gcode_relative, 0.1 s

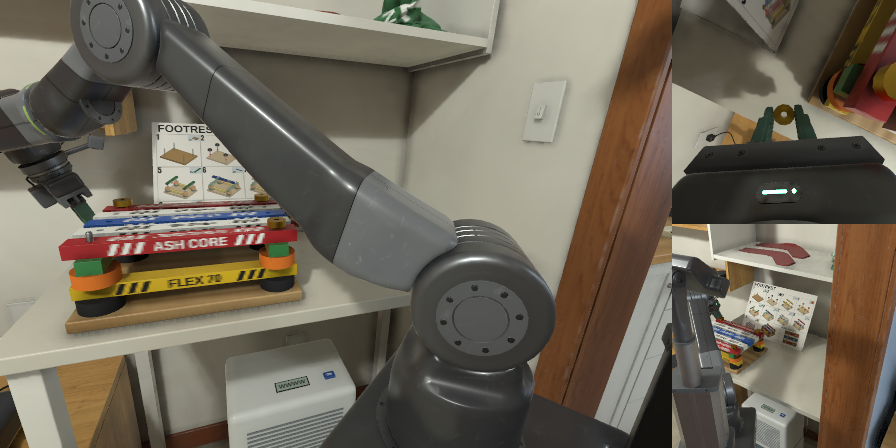R 750 94 64, -4 -39 -92, -100 9 0, 29. Base. Camera 12 324 286, 54 -79 -30, -82 -58 4

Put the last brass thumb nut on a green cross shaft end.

G91 G1 X-11.1 Y9.6 Z14.2 A0.3 B-0.2 C3.1 S0.0
